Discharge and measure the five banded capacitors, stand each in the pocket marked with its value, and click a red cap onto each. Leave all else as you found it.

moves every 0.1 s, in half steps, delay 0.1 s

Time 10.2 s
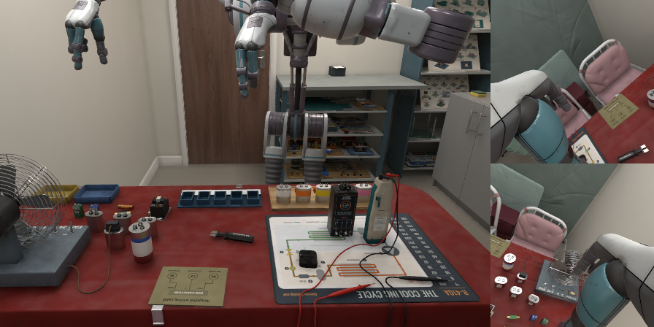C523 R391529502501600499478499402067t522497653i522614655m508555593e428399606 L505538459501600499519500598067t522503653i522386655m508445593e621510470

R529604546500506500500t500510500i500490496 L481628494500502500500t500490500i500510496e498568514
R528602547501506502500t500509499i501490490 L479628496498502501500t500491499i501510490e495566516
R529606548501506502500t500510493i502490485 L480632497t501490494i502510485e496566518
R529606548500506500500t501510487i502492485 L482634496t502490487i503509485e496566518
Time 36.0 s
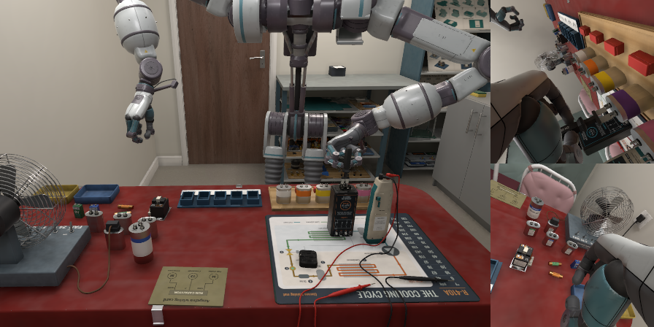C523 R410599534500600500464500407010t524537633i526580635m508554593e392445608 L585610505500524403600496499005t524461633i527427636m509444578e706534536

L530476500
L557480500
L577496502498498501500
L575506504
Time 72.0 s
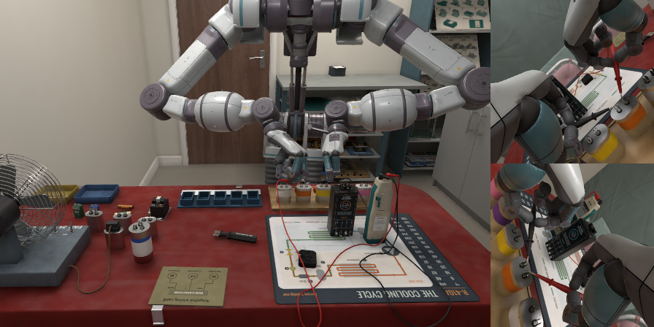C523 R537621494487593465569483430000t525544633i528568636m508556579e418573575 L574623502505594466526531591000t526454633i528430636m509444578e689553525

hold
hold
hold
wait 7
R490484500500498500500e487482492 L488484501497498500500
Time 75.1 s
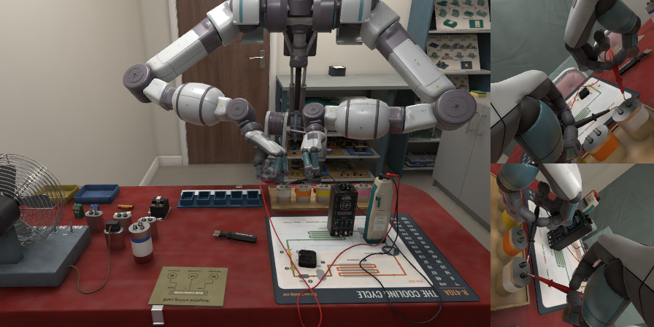C523 R521621491493593465579484440000t525544633i528568636m508556579e404556578 L557622503506590458520540589000t526454633i527430636m509444579e670569520

R501504502 L500504500
hold
R500502500
hold
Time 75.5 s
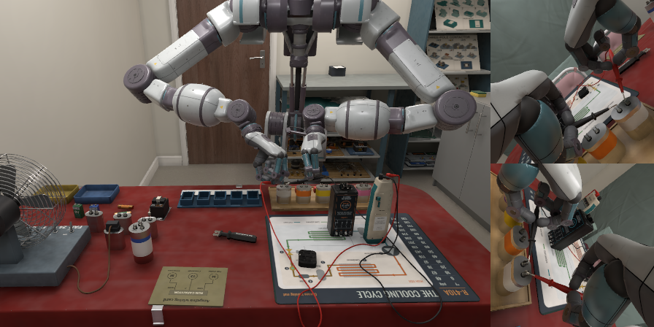C523 R521622491493593465579484440000t525544633i528568636m508556579e404557579 L557623503506591458520540589000t526454633i527430636m509444579e670570520

hold
hold
hold
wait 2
L500502500
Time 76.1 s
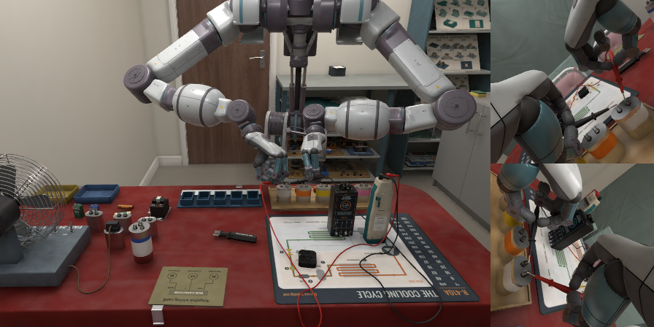C523 R522622491493593465579484440000t525544633i528568636m508556579e404557579 L557623503506591458520540589000t526454633i527430636m509444579e670570520

hold
hold
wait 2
R500484500 L506476501
R499464498 L516450495502502499500e520472490
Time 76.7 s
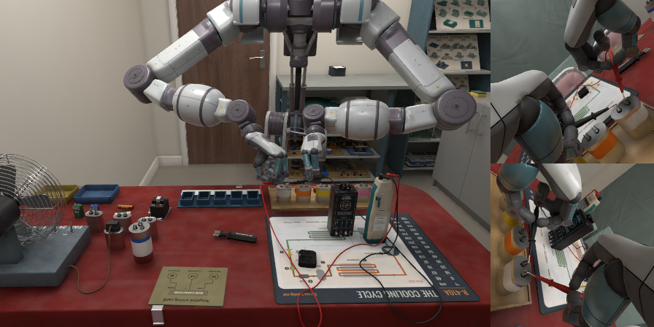C523 R522622491493593465579484440000t525544633i528568636m508556579e404557579 L557623503506591458520540589000t526454633i527430636m509444579e670570521

R494440492 L546432475502510496500e563428488
R488430484503500500500 L576432451505516494500t500495498i501506497e603384498
R481430472507498502500i500494496 L597446430507520492500e630354517
R474436462508498501500 L602458419508524494500t500494497e630342537
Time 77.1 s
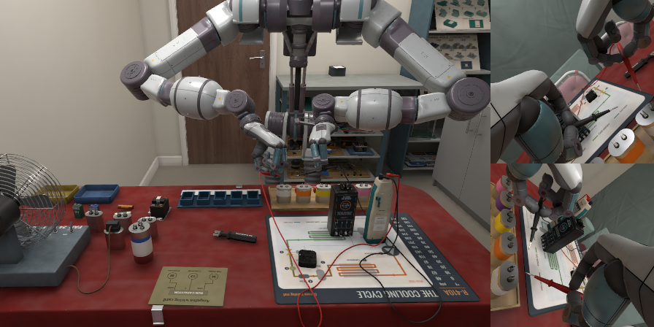C523 R520613491493593465579483440000t525544633i528568636m508556579e402552576 L563613501506591458525539589000t526454633i527430636m509444579e681557519

R468444457511500502500t501507497i501493496 L603470421508526494500t500493497i501508496e624346559
R461442452511500502500t501505498i501495497 L604468439508526494500t500492496i501509495e614352582
R460436447510500503500i501494497 L608464461510526493500t501491495i502510494
R459434446508500501500t501507497i501493496 L612462483510528493500t501490495
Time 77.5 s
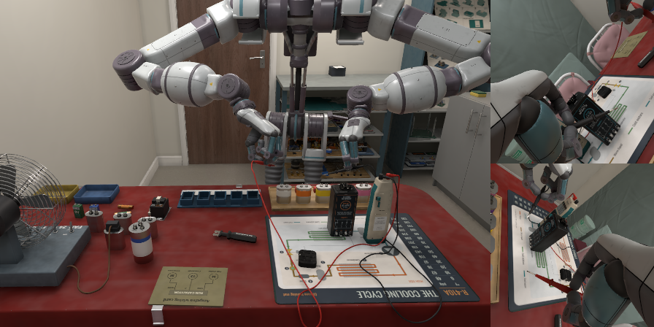C523 R515601483492595470579488440000t525544633i527568636m508556579e398541570 L583605486505592462541533585000t525454633i527430636m509444579e705527529

R461436444511500502500t502509496i502492495 L616462501510530493500
R460436437511500502500t501507497 L614458509510532493500
R467440432510500503500t501508496 L604454512511532492500
R470446430508500501500t501509495i501491494 L596452511511532492500
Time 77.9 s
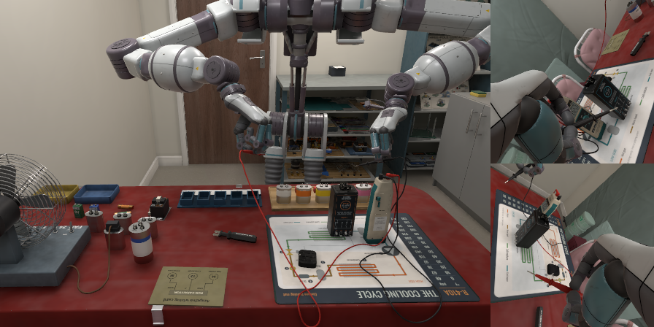C523 R506586471491597478580494440000t525544633i528568636m508556579e396530564 L608597484504594467561524575000t526454633i527430636m509444579e721502555

R475454434506500501500t501511495i501489494 L579452498508528494500
R482464443506500501500e509476466 L559458476506522495500
R488474451t501510495i502490494e510480467 L544464459506518495500
R488476451t501511494i502489493 L541468452505516496500
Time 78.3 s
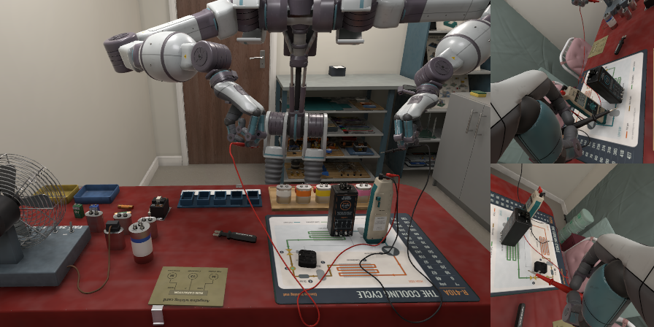C523 R501577458490598483580497440000t525545633i527568636m508556579e398525556 L624587484503596472576516563000t526454633i527430636m509444579e725488574

R491480452501500502500t501510495i502490494 L538468451504516495500
R493476450t501509496i502491495 L536464448504516495500
R493476448501500502500t501508496i502492495 L534460445505518494500
R494478445t501509496i502491495 L531460442506518495500
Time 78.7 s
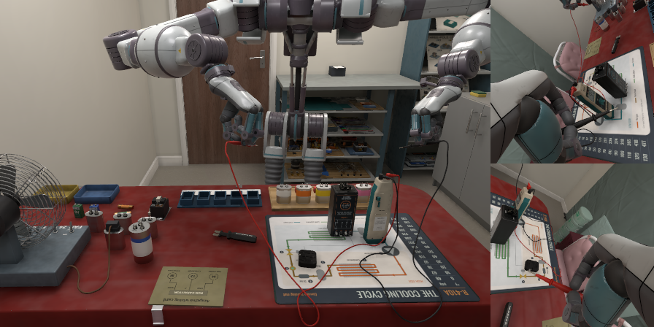C523 R499572448490598484580499440000t525545633i527568636m508556579e401522550 L631581474504596474583511554000t526454633i527430636m509444579e724482573

R495478436502500499500t501510495i502490494 L531458434506518495500
R498474417t501511494i502489493 L537450412505522494500
R499472398501500502500e544484432 L541442387504528492500
R501474387e552482423 L537442370504530492500
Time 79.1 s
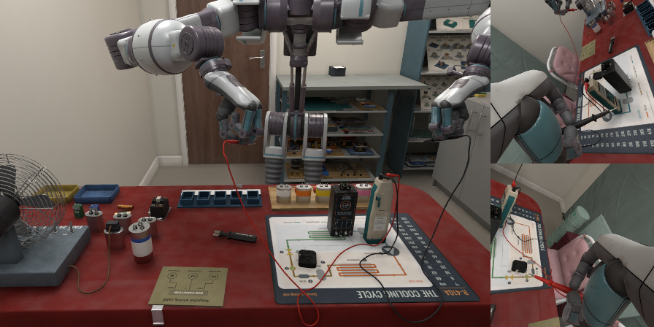C523 R498567435490598485580499440000t525545633i529568636m508556579e406521541 L638572461505597477590506542000t526454633i527430636m509444579e724485568

R504474382t501511495e558484424 L531450362502528493500
R505478384e564490425 L523460358501522494500
R508480384497502500500e569488426 L514464355498520494500
R512488386e578490427 L504474355495516494500
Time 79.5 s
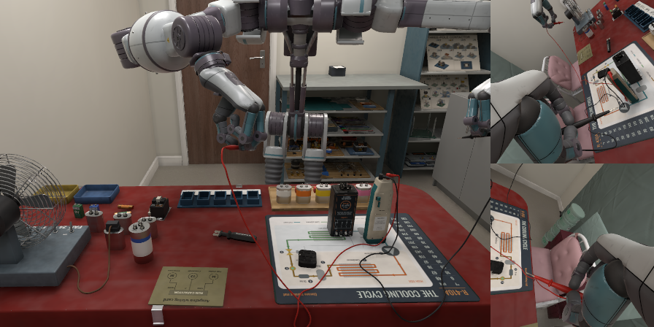C523 R499563412489599487580501440000t525545633i529568636m508556579e418518526 L645561434504597478597502524000t526454633i527430636m509444579e719501548

R521502387497502500500e588494427 L498484354494514495500
R533518393500504500500e594500429 L493500353492514496500
R544540402500506500500e598506434 L485522356492518496500
R554564422500506500500 L471558372494520495500
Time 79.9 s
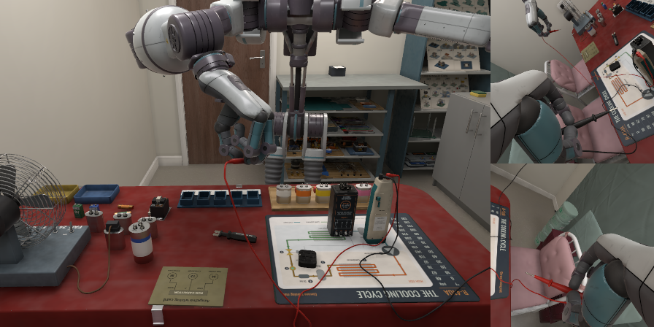C523 R503562390490599487579500439000t525545633i529568636m508556579e435517511 L645556405502597474599501512000t526454633i527430636m509444579e704515523

R558576441497506500500 L459584396496522495500
R562588466499506498500 L451612432496522495500
R564596485499508498500 L446630465496522495500
R565598496499508498500e551542492 L447640490499520496500
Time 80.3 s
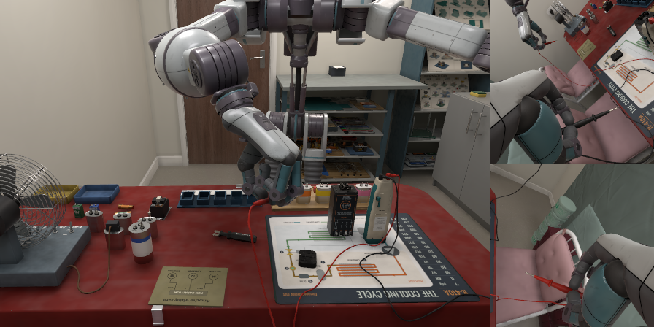C523 R514577377491599489577500436000t525545633i529568636m508556579e453522501 L638571383497596472600501496000t526454633i527430636m509444579e683524501

R564600502499508498500e548542494 L447642502502520496500
R565598504500506497500e549542496 L447640512504526495500
R566604508503508498500 L446638521507534492500
R565602514504512495500 L445620536510548487500
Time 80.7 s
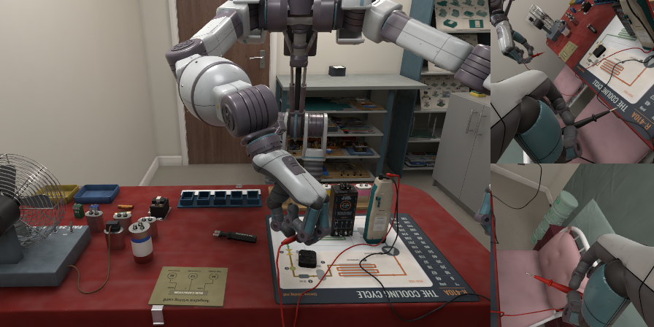C523 R527596377492599491574500432000t525545633i529568636m508556579e464530500 L627599382495596474598500480000t526454633i527430636m509444579e670535495

R564592522506516491500 L446598548515562484500
R563586538508520487500 L450572560520570480500
R564580552511526482500 L456556565523572478500e397492452
R561574562513530478500e489552528 L462542566524570475500e406488458
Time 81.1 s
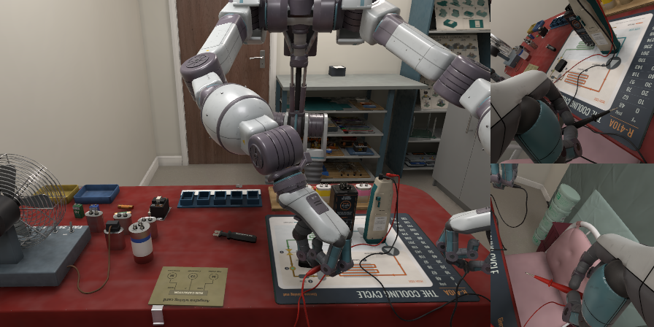C523 R541615381497600496566499425000t525545633i529568636m508556579e473540501 L616621391495599485582496443000t526454633i527430636m509444579e650541487

R558568567515534474500e482554533 L465540564524570475500e405496466
R558566571516534471500e483558538 L464544559522572473500e399506475
R553568570515534474500 L468550554521572472500
R539572558513528478500 L476556541516568468500
